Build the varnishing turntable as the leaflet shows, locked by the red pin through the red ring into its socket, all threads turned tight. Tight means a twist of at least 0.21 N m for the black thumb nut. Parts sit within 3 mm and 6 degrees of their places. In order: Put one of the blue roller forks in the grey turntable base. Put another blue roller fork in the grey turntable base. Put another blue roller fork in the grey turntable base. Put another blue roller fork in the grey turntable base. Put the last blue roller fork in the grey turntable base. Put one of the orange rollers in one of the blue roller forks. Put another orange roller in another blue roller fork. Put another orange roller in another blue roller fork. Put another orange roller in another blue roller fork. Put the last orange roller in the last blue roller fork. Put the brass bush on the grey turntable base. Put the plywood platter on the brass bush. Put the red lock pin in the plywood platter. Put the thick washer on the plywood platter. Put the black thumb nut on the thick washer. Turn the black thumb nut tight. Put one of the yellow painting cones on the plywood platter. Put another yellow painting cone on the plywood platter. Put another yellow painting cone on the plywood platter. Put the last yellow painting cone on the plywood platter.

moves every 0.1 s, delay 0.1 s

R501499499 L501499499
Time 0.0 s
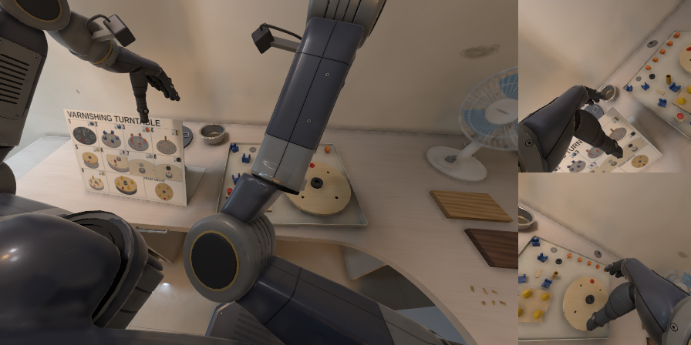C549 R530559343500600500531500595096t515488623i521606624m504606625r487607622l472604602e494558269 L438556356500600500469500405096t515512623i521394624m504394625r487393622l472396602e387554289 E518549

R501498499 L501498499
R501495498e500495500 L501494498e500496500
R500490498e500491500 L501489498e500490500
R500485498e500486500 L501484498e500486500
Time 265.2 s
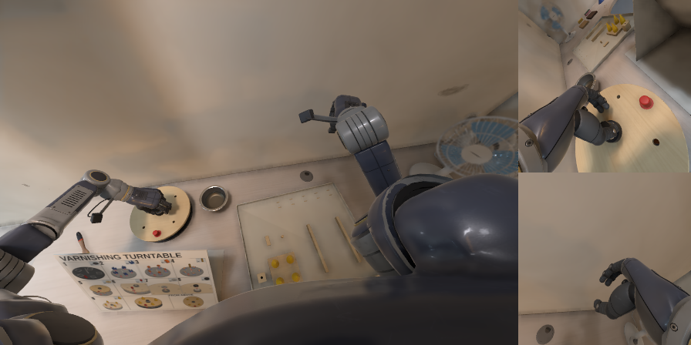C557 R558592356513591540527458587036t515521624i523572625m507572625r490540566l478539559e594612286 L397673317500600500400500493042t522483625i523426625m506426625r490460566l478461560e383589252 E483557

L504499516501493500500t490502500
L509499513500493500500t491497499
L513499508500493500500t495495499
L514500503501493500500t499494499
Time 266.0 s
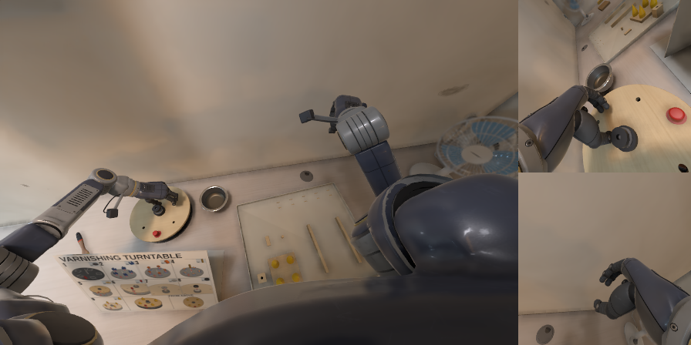C557 R559593356513591540527458587036t515521624i523572625m507572625r490540566l478539559e595612285 L404673322500600500404500473039t507480624i523426625m506426625r490460566l478461560e382589248 E483557

L496501483500492500500t510500501
L489501486500492500500t509505502
L484502491500492500500t506508502
L482502497500493500500t503510502
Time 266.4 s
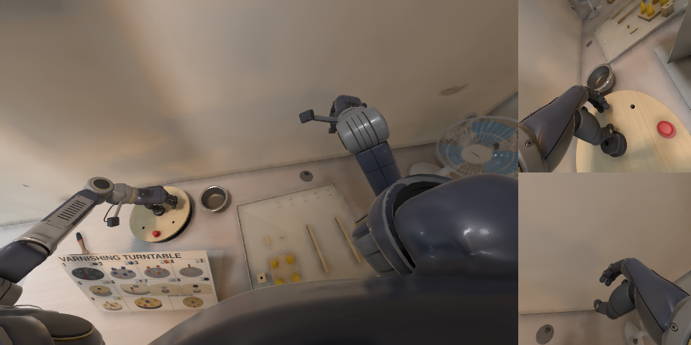C557 R558592356513591540527458587036t515521624i523572625m507572625r490540566l478539559e594612286 L403673317500600500407500463032t519473624i523426625m506426625r490460566l478461560e380590240 E483557

L482501503500493500500t499510501
L486500508500492500500t496507500
L490499512500492501500t494505500e500497508
L495499514500493501500t492502500e501497510
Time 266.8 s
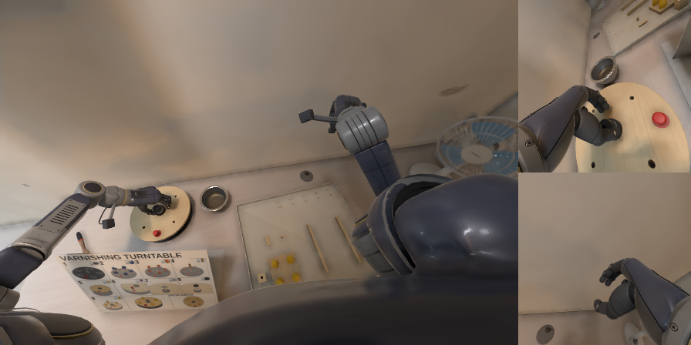C557 R558592356513591540527458587036t515521624i523572625m507572625r490540566l478539559e594612286 L397673319500600500412500452044t522485625i523426625m506426625r490460566l478461560e381590241 E483557

L500499515501493500500t491498500e501498510
L506499514501493500500t492495499e502501507
L510499511500493500500t495491499e502502503
L514499507500493500500t499490499e500501501
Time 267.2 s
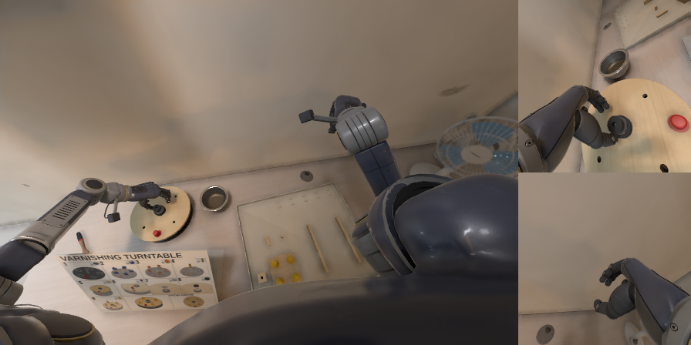C557 R559593356513591540527458587036t515521624i523572625m507572625r490540566l478539559e595612285 L397674325500600500418500443047t511488624i523426625m506426625r490460566l478461560e381590243 E483557

L516500501500493500500t502490499e499499496
L515499494500493500500t505491500
L512499488500493500500t508493500
L505500484500493500500t510498501
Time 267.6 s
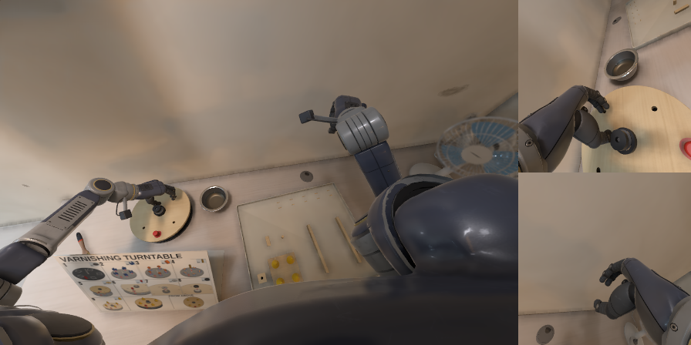C557 R559593356513591540527458587036t515521624i523572625m507572625r490540566l478539559e594612285 L403673325500600500424500435035t508476623i523426625m506426625r490460566l478461560e380590239 E483557

L497501484500493500500t509503501
L491501486500493500500t506507501
L487502489500492500500t503509502
L483501493500492501500t500511502
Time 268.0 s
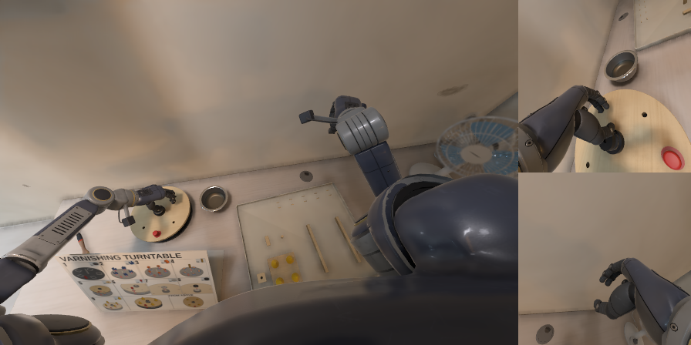C557 R558593356513591540527458587036t515521624i523572625m507572625r490540566l478539559e594612285 L402673320500600500431500427032t520473623i523426625m506426625r490460566l478461560e379589233 E483557

L480501497500493501500t496510501e498497495
L483500499500494500500t494507500
Lt493504500
Lt496500500
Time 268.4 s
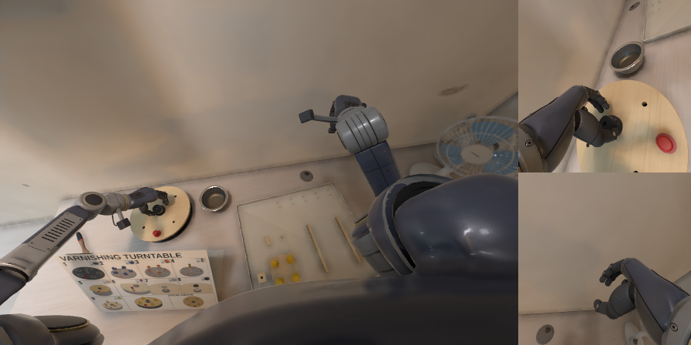C557 R558592356513591540527458587036t515521624i523572625m507572625r490540566l478539559e594612286 L395673319500600500439500421043t517484625i523426625m506426625r490460566l478461560e379588231 E483557

Lt498497500
hold
L500499499
L500499500t500498500
L499500506t501498500
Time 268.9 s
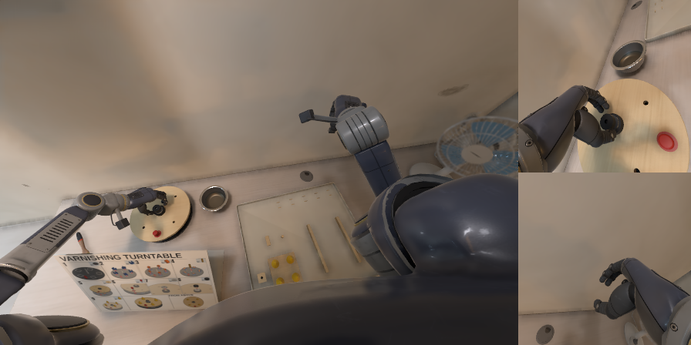C557 R558592356513591540527458587036t515521624i523572625m507572625r490540566l478539559e594612286 L395673319500600500439500421041t515482625i523426625m506426625r490460566l478461560e379588231 E483557

L498500512t501497500
L501499515
L504499515t499494499
L509499513t499491499
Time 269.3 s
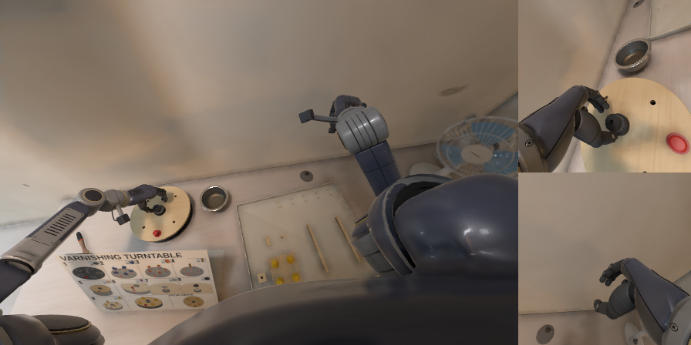C557 R559592356513591540527458587036t515521624i523572625m507572625r490540566l478539559e595612286 L394674324500600500439500421046t515487625i523426625m506426625r490460566l478461560e380589236 E483557

L514499510t501490499
L518499504t504489499e500497507
L519499497t506491499
L517499490t508495500
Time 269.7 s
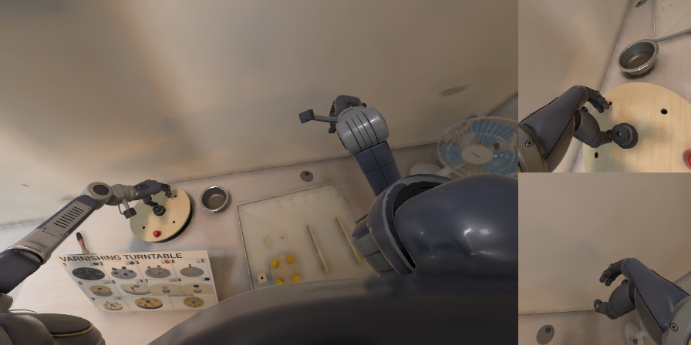C557 R559593356513591540527458587036t515521624i523572625m507572625r490540566l478539559e595612285 L399674327500600500439500421036t509477623i523426625m506426625r490460566l478461560e380588238 E483557

L512501484t508500500
L503501483t506504501
L496500484t503506501
L491500488t500507501
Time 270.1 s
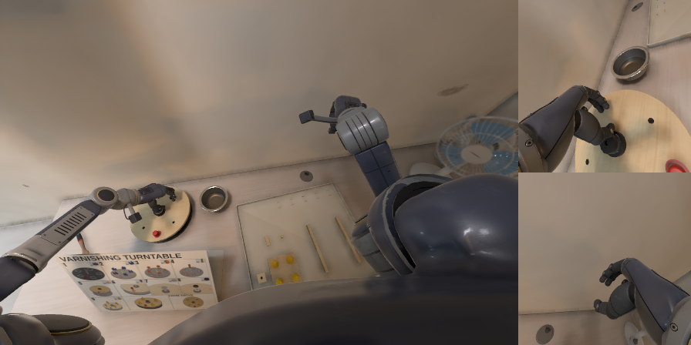C557 R558593356513591540527458587036t515521624i523572625m507572625r490540566l478539559e594612285 L402674322500600500439500421032t520473623i523426625m506426625r490460566l478461560e378588233 E483557

L488500491t497508501
L487500496t496507501e500500498
L485500501t494507501e500500503
L486499507t493505501
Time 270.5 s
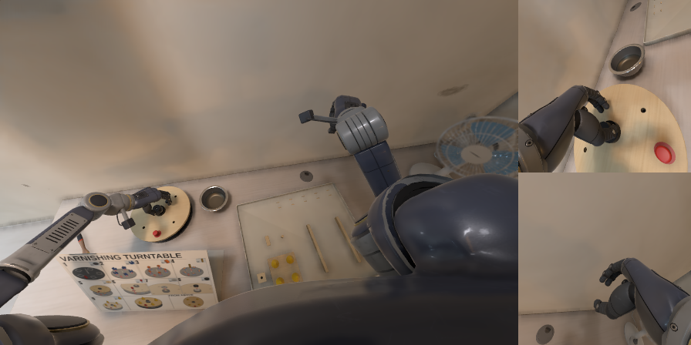C557 R558593356513591540527458587036t515521624i523572625m507572625r490540566l478539559e594612285 L398674319500600500439500421039t522480624i523426625m506426625r490460566l478461560e378588232 E483557

L490499512t492502500
L497499514t492498499
L503499514t495496499
L509499512t498494499
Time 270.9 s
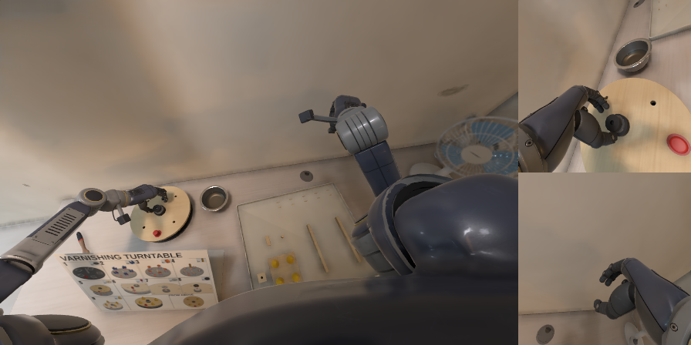C557 R559593356513591540527458587036t515521624i523572625m507572625r490540566l478539559e595612285 L394674324500600500439500421046t512487624i523426625m506426625r490460566l478461560e380589236 E483557

L513499509t501493500
L516499503t503493500
L518499498t506492500e498495503
L517499491t509493500e497495497
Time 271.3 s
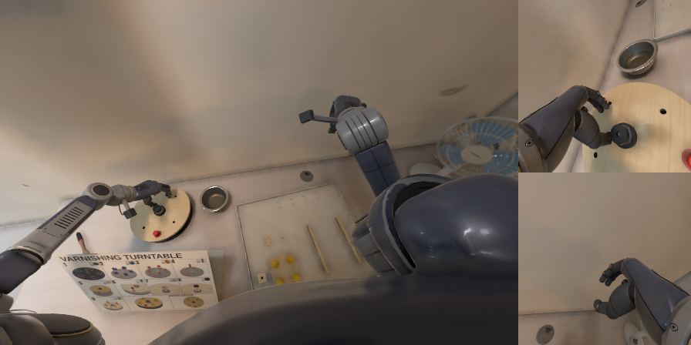C557 R559593356513591540527458587036t515521624i523572625m507572625r490540566l478539559e595612285 L399674327500600500439500421041t505482623i523426625m506426625r490460566l478461560e380588239 E483557

L513500485t512497501
L505501482t512503501
L497501482t509507502
L490501486t504509501
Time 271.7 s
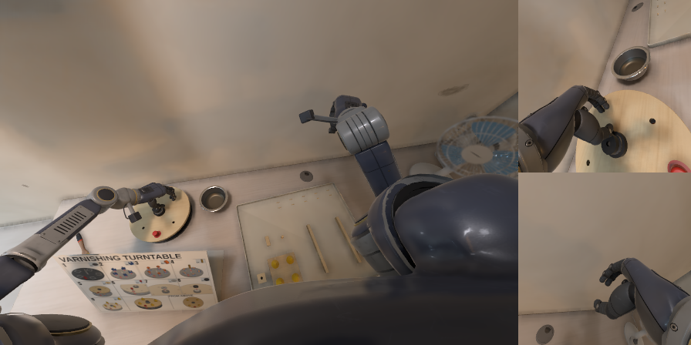C557 R558593356513591540527458587036t515521624i523572625m507572625r490540566l478539559e594612285 L402674322500600500439500421032t518473623i523426625m506426625r490460566l478461560e378588233 E483557

L487501490t500508501
L486500496t498507501
L487499501t496505501
L489499507t494503500
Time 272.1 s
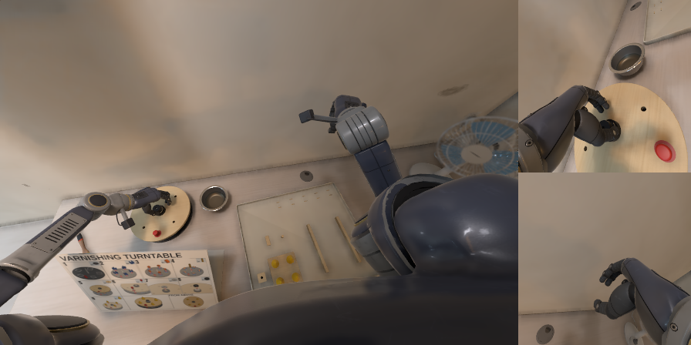C557 R558592356513591540527458587036t515521624i523572625m507572625r490540566l478539559e594612286 L397674319500600500439500421042t522483625i523426625m506426625r490460566l478461560e379589231 E483557

L493500511t493499500
L497500513t494496499e501499515
L503499514t494494499
L508499513t496491499
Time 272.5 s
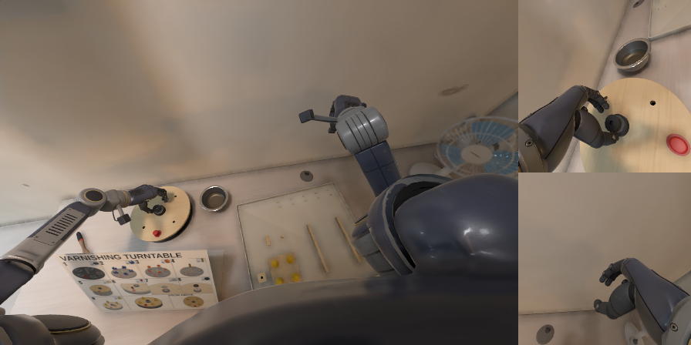C557 R558593356513591540527458587036t515521624i523572625m507572625r490540566l478539559e594612286 L394674324500600500439500421047t515488625i523426625m506426625r490460566l478461560e380589237 E483557

L514499510t499491499
L517499504t503491499
L520499498t505491500
L518499491t508494500
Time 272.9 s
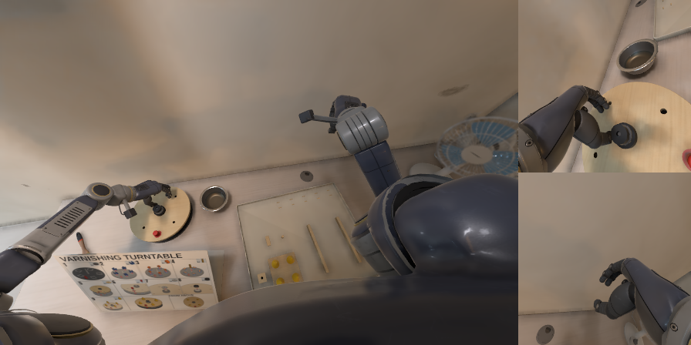C557 R559593356513591540527458587036t515521624i523572625m507572625r490540566l478539559e595612285 L399674327500600500439500421039t507480623i523426625m506426625r490460566l478461560e380589238 E483557

L514500484t510498501
L505501481t509503501e497496488
L498501481t507507502
L491500485t502508501
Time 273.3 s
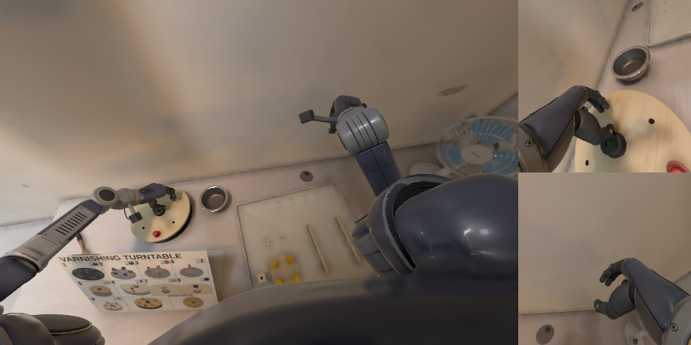C557 R558593356513591540527458587036t515521624i523572625m507572625r490540566l478539559e594612285 L402674322500600500439500421032t518473623i523426625m506426625r490460566l478461560e378588234 E483557

L487500489t499508501
L484500494t498505500
L483500497t496504500
L490499499t496502500
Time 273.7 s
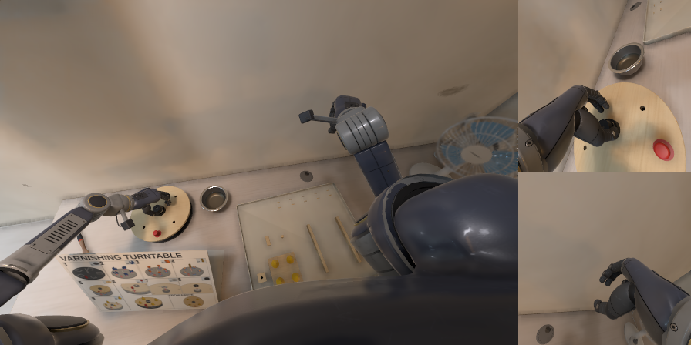C557 R558593356513591540527458587036t515521624i523572625m507572625r490540566l478539559e594612285 L396674318500600500439500421041t518482624i523426625m506426625r490460566l478461560e379589230 E483557

L497499499t497500500
Lt498498500
Lt499498500
hold
hold
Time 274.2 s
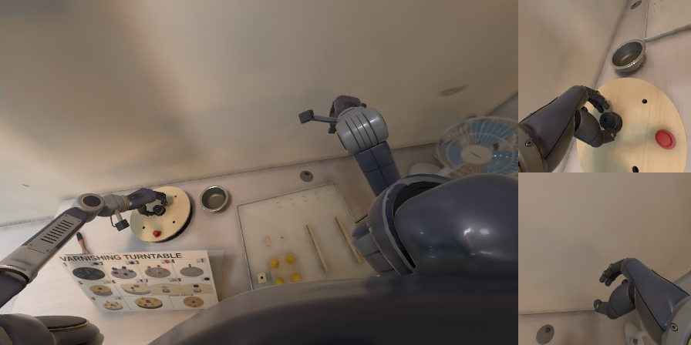C557 R558593356513591540527458587036t515521624i523572625m507572625r490540566l478539559e594612285 L395674318500600500439500421040t515481624i523426625m506426625r490460566l478461560e379589230 E483557

L499499507
L497499515
L499499517e501500519
L503499516e501499517
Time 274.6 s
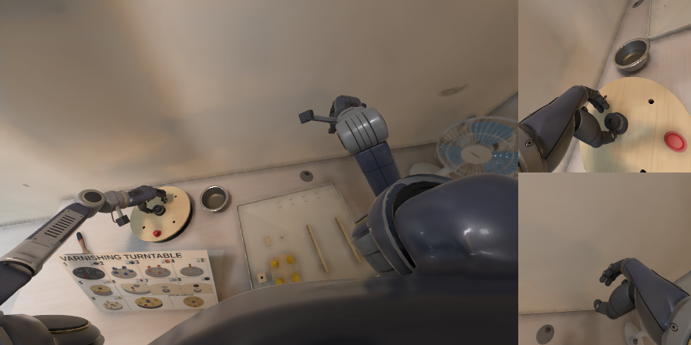C557 R558593356513591540527458587036t515521624i523572625m507572625r490540566l478539559e594612286 L394674323500600500439500421044t514485625i523426625m506426625r490460566l478461560e379589235 E483557

L508499513t501495500e501499514
L513499510t502494500
L517499505t503494499
L520500500t504494499
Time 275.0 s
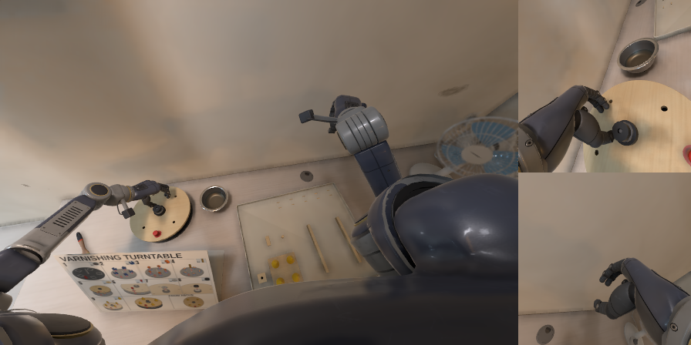C557 R559593356513591540527458587036t515521624i523572625m507572625r490540566l478539559e595612285 L398674328500600500439500421039t510480624i523426625m506426625r490460566l478461560e380589239 E483557

L519500492t506495500
L516500486t507499500
L508500482t507503501
L500501481t504504501e497497486
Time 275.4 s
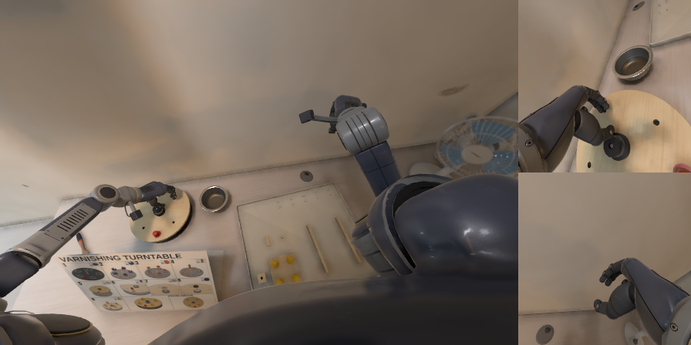C557 R558593356513591540527458587036t515521624i523572625m507572625r490540566l478539559e594612285 L403674324500600500439500421035t517475624i523426625m506426625r490460566l478461560e379588236 E483557

L494500484t501505501
L490500488t499505501
L487500493t497503500
L485500497t496503500
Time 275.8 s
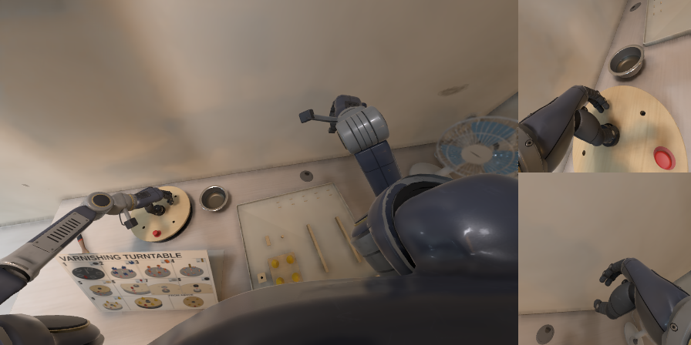C557 R558592356513591540527458587036t515521624i523572625m507572625r490540566l478539559e594612286 L399674319500600500439500421039t519480625i523426625m506426625r490460566l478461560e378588231 E483557

L486499502t495502500
L487499508t494501500
L492499512t495499500
L497499515t496497499
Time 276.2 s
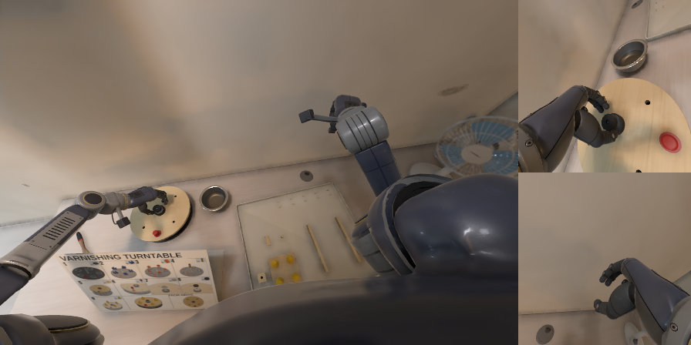C557 R558592356513591540527458587036t515521624i523572625m507572625r490540566l478539559e594612286 L394674321500600500439500421044t515484625i523426625m506426625r490460566l478461560e379589234 E483557

L503499515t498496499
L508499513t500496499e501498515
L513499509t501496500e501498512
L516499505t503496500e500497509
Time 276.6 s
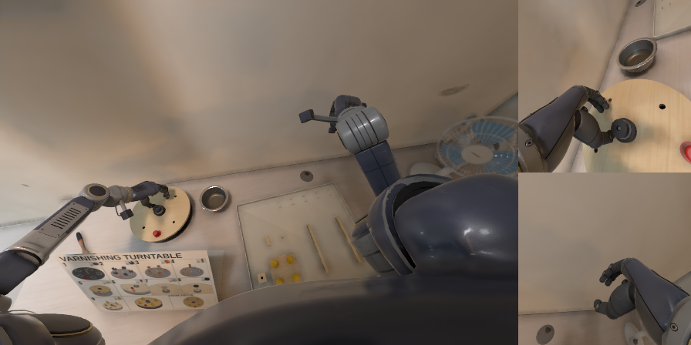C557 R559593356513591540527458587036t515521624i523572625m507572625r490540566l478539559e594612285 L397674327500600500439500421040t511481624i523426625m506426625r490460566l478461560e380589239 E483557

L517500499e499497503
L517500493t505498500e499498497
L513500486t506501501
L508500482t507503501
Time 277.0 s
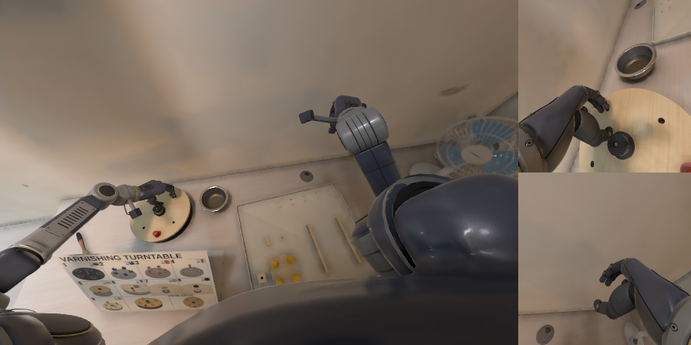C557 R558593356513591540527458587036t515521624i523572625m507572625r490540566l478539559e594612285 L403674325500600500439500421034t513475623i523426625m506426625r490460566l478461560e379588238 E483557

L499500481t505506501
L493500483t502506501
L489501487t499506501
L486501491t498505500
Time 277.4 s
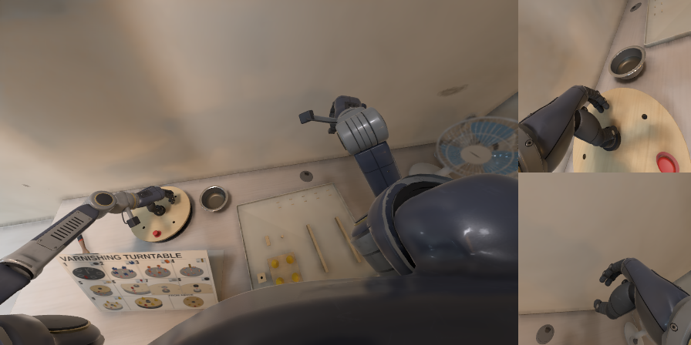C557 R558593356513591540527458587036t515521624i523572625m507572625r490540566l478539559e594612285 L401674319500600500439500421040t519480625i523426625m506426625r490460566l478461560e379588232 E483557

L484500495t497503500
L484499498t496502500
L490499499t497500500e499499502
Lt498498500
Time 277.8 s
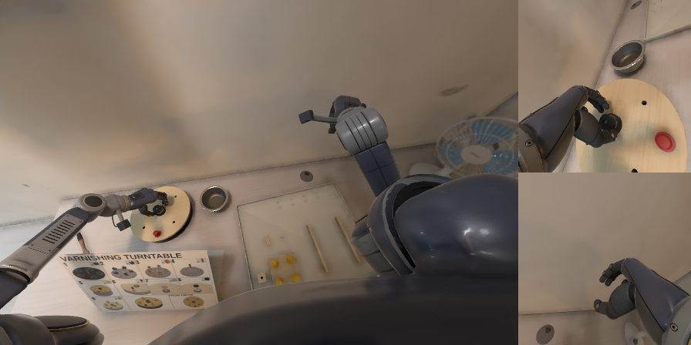C557 R559593356513591540527458587036t515521624i523572625m507572625r490540566l478539559e594612285 L395674318500600500439500421042t516483625i523426625m506426625r490460566l478461560e379589230 E483557

hold
Lt500498500
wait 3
L501500500
hold
hold
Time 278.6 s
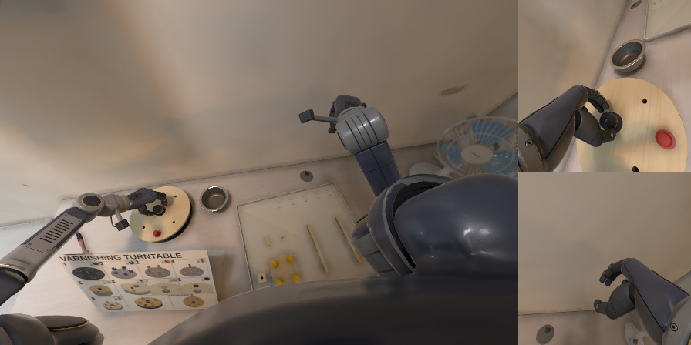C557 R558593356513591540527458587036t515521624i523572625m507572625r490540566l478539559e594612285 L395674318500600500439500421040t515481625i523426625m506426625r490460566l478461560e379588231 E483557

hold
L499498497t500494500i500505500m500505500
L498497495
Lt500494500i500505500m500505500
Lt500495500i500505500m500505500
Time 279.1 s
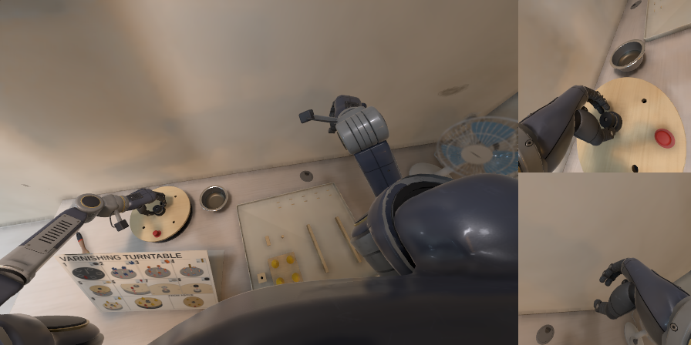C557 R558593356513591540527458587036t515521624i523572625m507572625r490540566l478539559e594612285 L394674317500600500439500421031t515476625i523430625m506430625r490460566l478461560e379588230 E483557

Lt500495500i500505500m500505500
Lt500500499i500505500m500501500
Lt501489497i500504499m500505498r500499499l501500499
L500499499500501500500t502477493i499508497m500509496r500500497l501500497
L500499499500508500500t502473491i498510496m500511495
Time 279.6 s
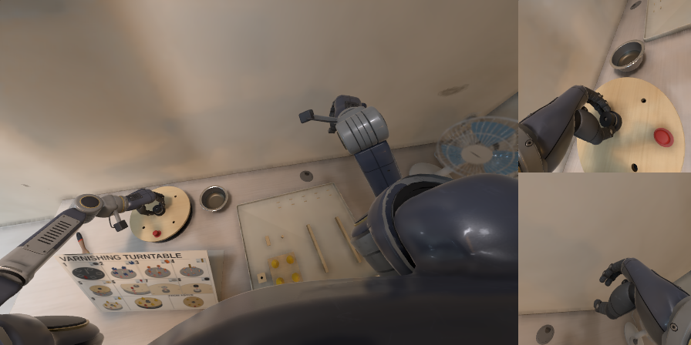C557 R558593356513591540527458587036t515521624i523572625m507572625r490540566l478539559e594612285 L394674317500600500439500421025t515474624i524434626m506433625r490460566l479461559e379588230 E483557

L500499500500517500500t501479494i499509497m500509496r500500497l501500497
L500499500500527500500t500481494r500500497e503503525
L500499500500535500500t500479493m499510496r500500497l501500498
L501499500500538500500t501476492i498511497m499512496r500500497l500500498
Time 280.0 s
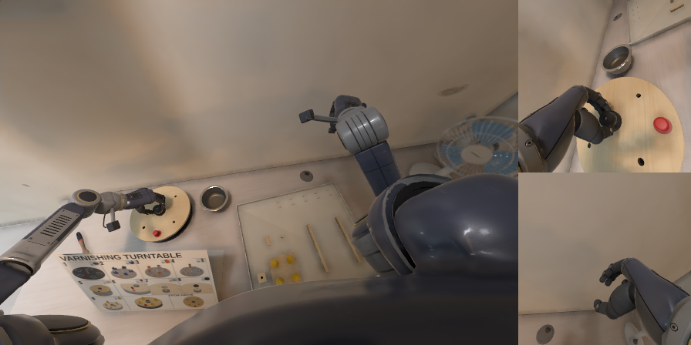C557 R558592356513591540527458587036t515521624i523572625m507572625r490540566l478539559e594612286 L394674317500600500418500443024t516473624i524434625m506433625r490460562l479461556e380590239 E483557

L501499500500538500500t500479493i498510497m500510496l500500498e509497543
L501498500500533500500t499477492i498511497m500511496r500499497l500500498
L501498500500525500500t498474491i498512496m500512495l500499498
L502498500500514500500t498473490i498513496m500513495r500499498
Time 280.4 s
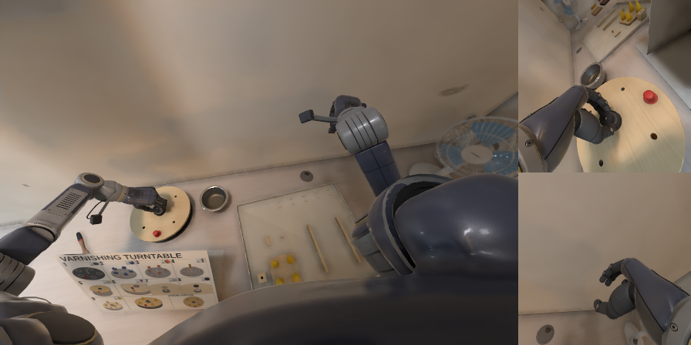C557 R559593356513591540527458587036t515521624i523572625m507572625r490540566l478539559e594612285 L394674317500600500400500491023t518472624i524434625m506434625r490460558l479461553e384589254 E483557

Ll500499499
Lt497472490m500512495r500499499l500499499
hold
Lt497479493i498510497m500509496
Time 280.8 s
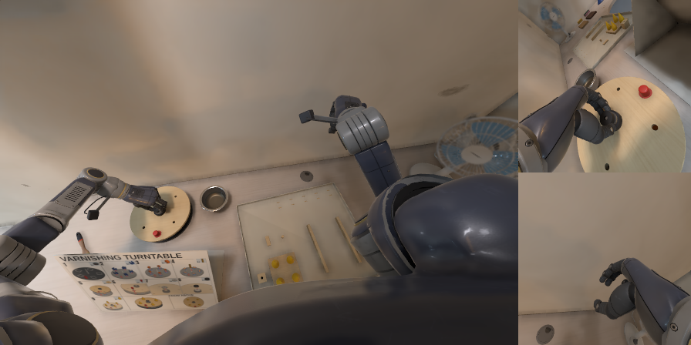C557 R559593356513591540527458587036t515521624i523572625m507572625r490540566l478539559e595612285 L394674317500600500400500499024t518473624i524434625m506434625r490459557l478459551e384589255 E483557

Lt499493498i499503499m500503499
Lt500501500i500499500m500499500r500501500
L501499499t500502500i500498500m500498500
Lt499502500i500497500m500496500
Lt499503500i500496500m500496500
Lt498505500i500495500m500495500r500500502l500500503
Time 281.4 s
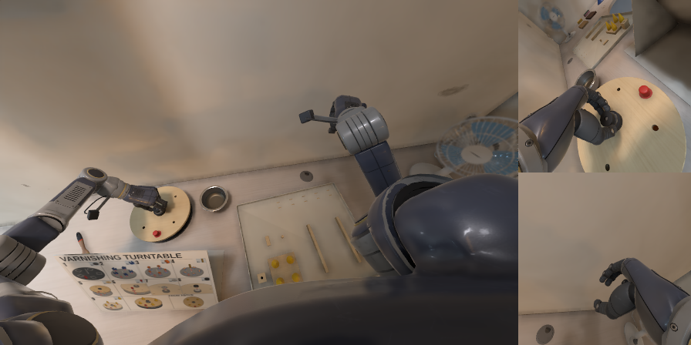C557 R559593356513591540527458587036t515521624i523572625m507572625r490540566l478539559e594612285 L394674317500600500400500499030t519477625i524431625m506431625r490460557l478459551e384589255 E483557

Lt497503500r500499505l500501503
Lr500500505l501503504
Ll501501504
Lr500500502l501501504
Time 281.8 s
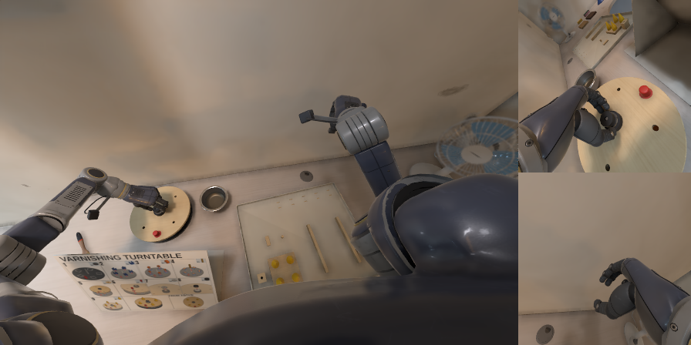C557 R558593356513591540527458587036t515521624i523572625m507572625r490540566l478539559e594612285 L394674317500600500400500499038t516480625i524427625m506427625r490459562l479461555e384589255 E483557

Lr500500502l500499503
L500499499500499501500r500500502l500500502
L501499499500492500500r500500502
L500499499501484500500r500500502e493499483
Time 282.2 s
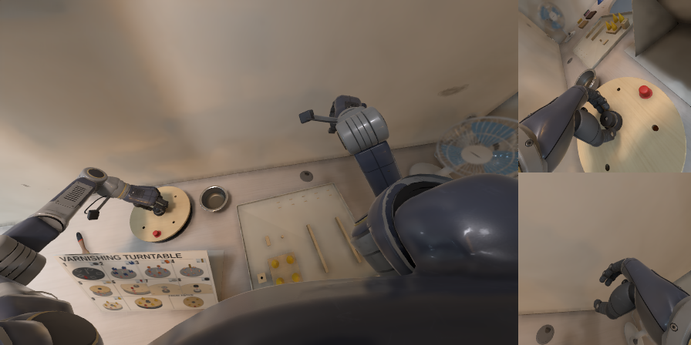C557 R558593356513591540527458587036t515521624i523572625m507572625r490540566l478539559e594612285 L394674317500600500400500497038t516480625i524427625m506427625r490460564l479461559e384589254 E483557

L500500498501473500500
L500499498500465500500
L501499499500462500500e493502461
L501499499500463500500
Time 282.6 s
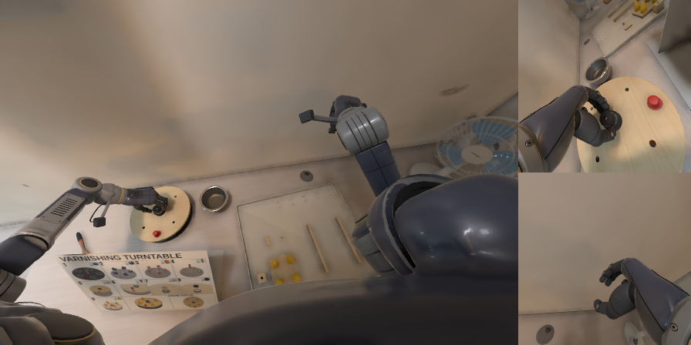C557 R559593356513591540527458587036t515521624i523572625m507572625r490540566l478539559e594612285 L394674317500600500411500455038t516480625i524427625m506427625r490460566l479461559e380589239 E483557

L501499499501468500500
L501499499501475500500e497496481
L501499499500486500500
L500499499500495500500
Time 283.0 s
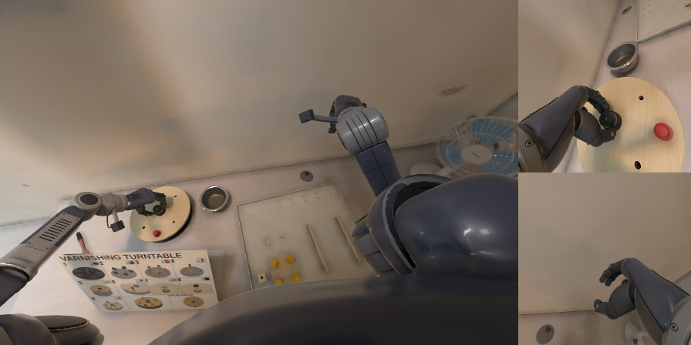C557 R558593356513591540527458587036t515521624i523572625m507572625r490540566l478539559e594612286 L394674317500600500438500422038t516480625i524427625m506427625r490460566l479461559e378588230 E483557

hold
hold
Lt499495500i500503500m501503500
Li500504500m501504500
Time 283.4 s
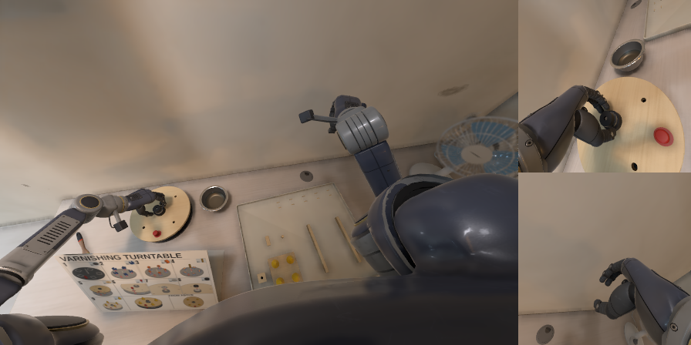C557 R558593356513591540527458587036t515521624i523572625m507572625r490540566l478539559e594612285 L394674317500600500439500421036t515479625i524428625m506428625r490460566l479461559e379588229 E483557

Lt500495500i500504500m500504500
L501500500t500495500i500504500m500504500
Lt500495500i500504500m500505500
Lt500500499i500504500m500499500
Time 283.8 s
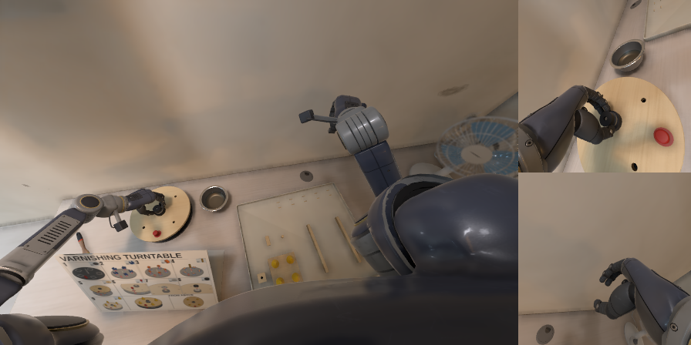C557 R558593356513591540527458587036t515521624i523572625m507572625r490540566l478539559e594612285 L394674317500600500439500421027t515475625i524434625m507432625r490460566l479461559e379588230 E483557

Lt500500499i500504500
L500500499500501500500t500492498i500502499m500503499
L500499499500507500500t501481496i499506498m500509498r500500498l500500498
L500499499500514500500r500500497l501500497
L501499500500522500500t501480495i499509498m499510497
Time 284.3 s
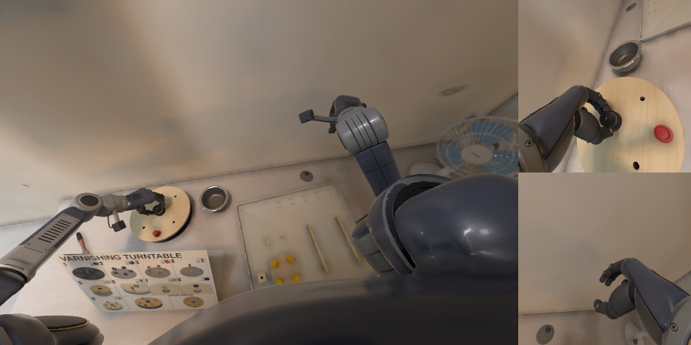C557 R558593356513591540527458587036t515521624i523572625m507572625r490540566l478539559e594612286 L394674317500600500428500430024t517473624i524434625m507433625r490460563l479461557e379589232 E483557

L501499500500529500500t500478493i499511497m499511496r500500497l501499497e503502528
L501500500500532500500t499476491i498513496m499511495r500500497
L501499500500532500500t498473490i498513496m500512495l500500498
L501499500500527500500t496473489i498514495r500500497l500500498e506497532
